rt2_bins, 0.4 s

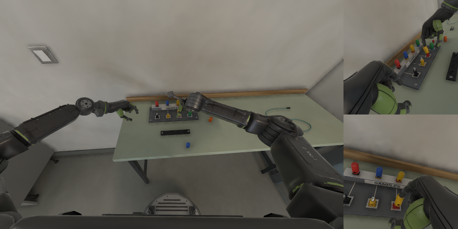R 560 -36 84, 6 31 -95, 97 -23 -1, 31, tips 15 15 124, 15 79 126, 7 43 74, -9 40 66, -22 39 60. L 519 220 94, 0 -45 -89, -77 57 -29, 22, tips 15 -21 124, 15 -73 125, 6 -44 74, -10 -40 66, -21 -39 60. Base. Camera 101 2 578, 66 0 -75, 1 -100 0

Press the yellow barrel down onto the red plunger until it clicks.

0 124 128 128 128 128 128 172 128 128 128 128 128 127 128 128 128 128 128 128 128 128 128 128 128 128 128 128 128 196 128 128 128 128 128 128 128 128 128 128 128 128 128 128 128 128 128 128
